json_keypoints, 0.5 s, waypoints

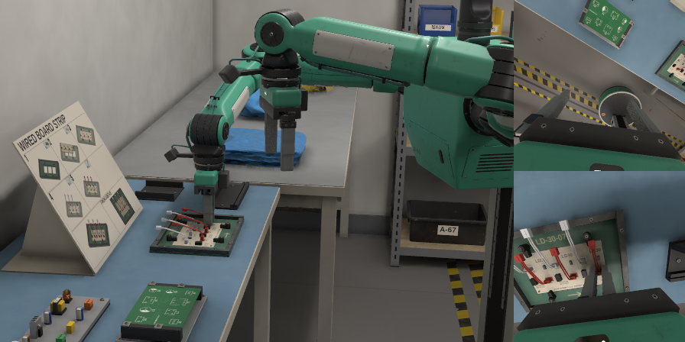R 633 -82 20, 0 1 -100, -32 -95 0, 10. L 583 388 290, 0 0 -100, 0 -100 0, 110. Base. Camera 907 1763 653, -20 -94 -27, -98 20 1
{"right": {"points": [632.9, -83.0, 140.1, 637.8, -68.2, 20.2, 628.1, -96.6, 20.0]}, "left": {"points": [583.1, 388.1, 409.7, 582.8, 323.0, 289.8, 582.7, 453.0, 289.6]}, "base": [0.0, 0.0, 0.000]}

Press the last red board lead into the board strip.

{"right": {"points": [632.8, -82.5, 142.4, 639.8, -60.7, 22.5, 625.6, -103.4, 22.4]}, "left": {"points": [582.0, 387.9, 410.2, 581.9, 322.9, 290.2, 581.9, 452.9, 290.2]}}
